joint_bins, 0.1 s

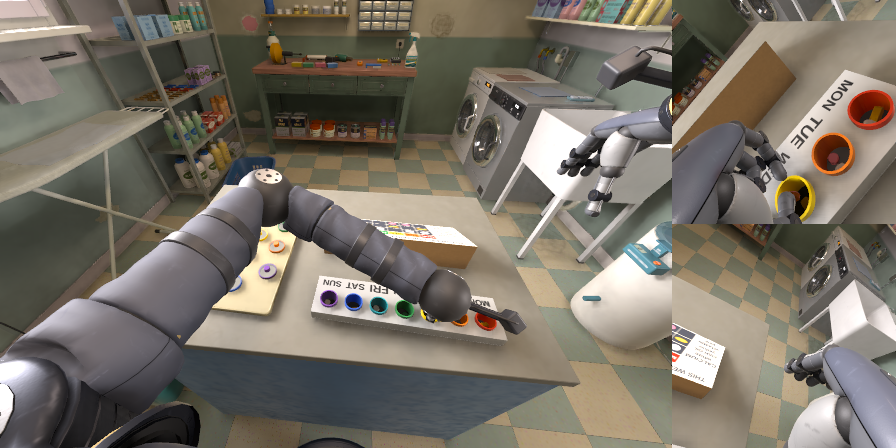R joints 93 45 -57 101 -112 101 -133, 568 -222 339, 0 0 -100, 100 0 0, 96, tips 15 -12 123, 21 106 124, 4 106 125, -13 107 122, -28 104 102. L joints 87 7 -105 106 45 -81 101, 468 -78 44, 0 0 -100, -99 11 0, 5, tips 18 -33 106, 19 -60 108, 6 -45 63, -11 -43 56, -22 -41 51. Torso joints 658. Base. Head 20 42. Camera 129 28 556, 70 25 -67, 34 -94 0

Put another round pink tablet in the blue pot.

128 128 128 128 128 128 128 255 128 128 128 128 128 128 128 128 128 128 128 128 128 128 128 135 130 129 131 134 128 128 29 128 128 128 128 128 128 128 128 130 128 127 130 127 128 129 128 128 128 128 128 128
